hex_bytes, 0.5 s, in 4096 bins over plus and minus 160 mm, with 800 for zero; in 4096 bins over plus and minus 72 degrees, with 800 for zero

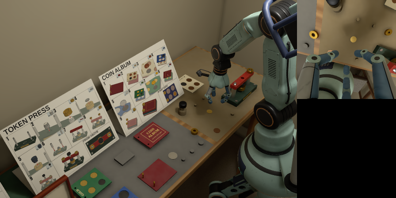R 303 1013 1199, 0 100 1, 81 -1 58, 47, tips 0 -31 146, 28 15 147, -27 16 147. Base. Camera 1132, 0 65 76, 100 0 0

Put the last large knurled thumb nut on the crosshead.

71933F9228037FF5B2ABD800800800800800800800800800800800800
